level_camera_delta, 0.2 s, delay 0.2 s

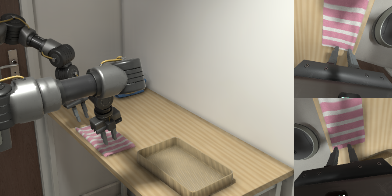R -145 803 1414, 10 97 24, 79 -22 56, 29. L -278 802 1604, 23 97 5, -80 22 -55, 27. Base. Camera 867, 0 41 91, 100 0 0

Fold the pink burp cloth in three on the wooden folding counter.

R520512518486502508500 L523512513494499514503 B500500500
